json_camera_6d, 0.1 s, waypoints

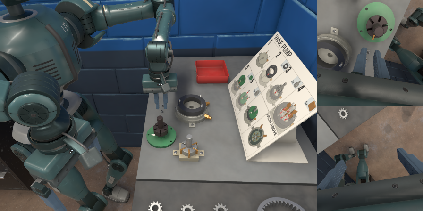R -158 147 441, 6 75 66, -37 63 -69, 110. L 10 -2 788, 6 75 65, -100 5 4, 16. Base. Camera 636, -6 -75 -66
{"right": {"position": [-0.158, 0.147, 0.441], "rotation": [0.929, 0.202, -0.311, -0.367, 0.627, -0.687], "gripper": 0.110}, "left": {"position": [0.010, -0.002, 0.788], "rotation": [0.002, 0.656, -0.755, -0.998, 0.047, 0.038], "gripper": 0.016}, "base": [0.000, 0.000, 0.000]}

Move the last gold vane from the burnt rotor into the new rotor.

{"right": {"position": [-0.158, 0.147, 0.440], "rotation": [0.928, 0.202, -0.311, -0.367, 0.627, -0.687], "gripper": 0.110}, "left": {"position": [0.007, 0.028, 0.810], "rotation": [0.008, 0.650, -0.760, -0.998, 0.048, 0.031], "gripper": 0.016}, "base": [0.000, 0.001, 0.000]}
